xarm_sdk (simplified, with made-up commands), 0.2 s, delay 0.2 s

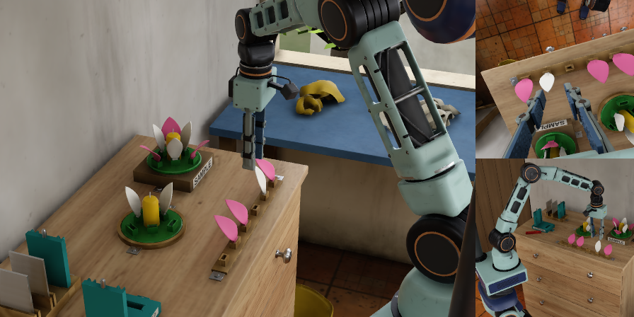R 543 -88 118, 1 0 -100, -45 89 0, 39. Base. Camera -387 826 853, 63 -59 -50, -68 -73 0
arm.set_servo_cartesian([543.4, -88.4, 118.4, -180.0, 0.7, -153.4])
arm.set_gripper_position(240)
base.move(0.0, 0.0, 0.0)

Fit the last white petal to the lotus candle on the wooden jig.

arm.set_servo_cartesian([535.4, -107.5, 109.6, -179.8, 0.4, -153.4])
base.move(-0.1, 0.1, 0.0)
